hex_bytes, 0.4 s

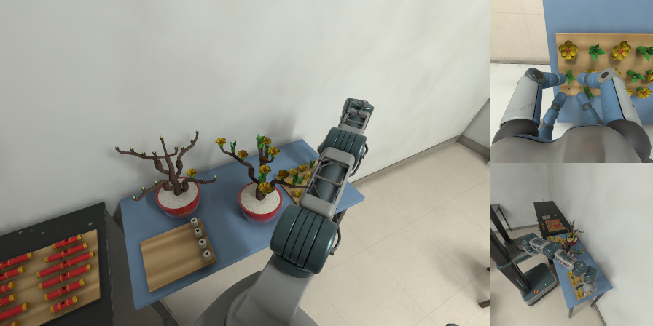R 372 702 748, -5 100 7, -95 -7 29, 36, tips 0 -27 157, 27 0 158, 0 27 158, -27 0 157. Base. Head -45 44. Camera 789, 0 69 72, 100 0 0

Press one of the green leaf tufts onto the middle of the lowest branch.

7F17CE8677FC7EF811C6F800800800800800800800800800800800800800800800800800
